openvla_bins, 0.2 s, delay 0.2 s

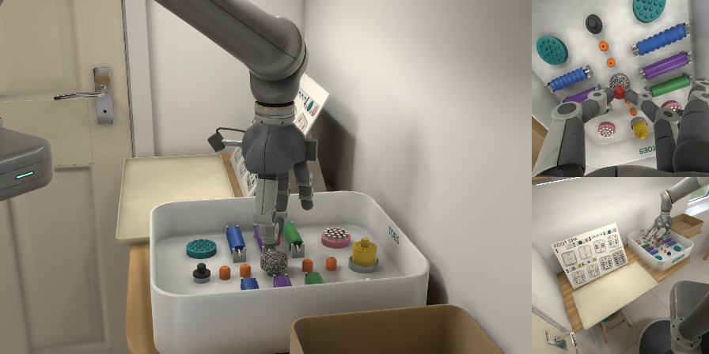R 13 81 1028, 0 93 36, 27 -34 90, 16, tips 0 -22 176, 30 116 165, 0 17 178, -30 110 168. Base. Camera 539, 0 -94 -34

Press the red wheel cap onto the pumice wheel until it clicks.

128 131 129 128 128 128 0 128 128 128 128 128 128 128 128 128 128 128 128 128 128 128
